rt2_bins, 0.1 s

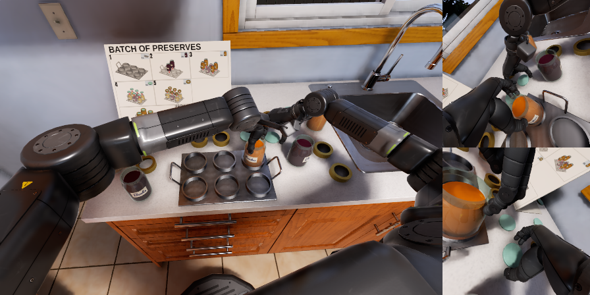R 489 -384 14, 0 0 -100, 87 50 0, 65, tips 15 8 125, 24 91 125, 6 86 125, -10 40 67, -22 39 60. L 418 -271 98, -1 -1 -100, -65 76 0, 54, tips 15 -12 124, 24 -81 126, 6 -81 125, -10 -42 56, -22 -42 51. Base. Head -20 50. Camera 65 -31 566, 61 -22 -77, -34 -94 0

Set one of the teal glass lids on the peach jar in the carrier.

0 128 128 128 128 128 128 138 128 130 128 128 126 128 128 126 128 128 128 128 128 128 128 128 128 130 122 135 135 80 128 134 128 128 122 128 128 122 128 128 128 130 128 129 131 128 128 128 128 128
